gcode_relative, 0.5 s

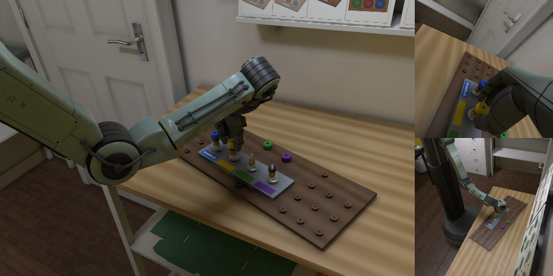R 621 30 891, 1 -1 -100, 17 99 0, 29, tips 19 31 149, 30 80 150, 8 80 150, -13 48 79. Base. Camera 142 -632 1473, 43 70 -57, 80 -58 -12

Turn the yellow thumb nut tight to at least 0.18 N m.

G91 G1 X0.2 Y-0.3 Z0.2 A0.5 B0.0 C26.5 S17.9
M100 (thumb) -0.1 6.0 0.0
M100 (index) 0.0 -6.9 0.0
M100 (middle) 0.0 -6.5 0.1
